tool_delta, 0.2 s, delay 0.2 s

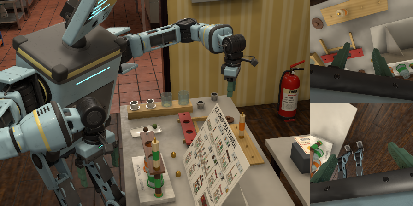R -205 739 932, 0 100 0, -68 0 -73, 110. L 277 764 1464, -1 100 0, -36 0 -93, 48. Base. Camera 1055, -3 48 88, 100 6 0

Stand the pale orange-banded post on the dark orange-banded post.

R500500500 L535424562501500475500
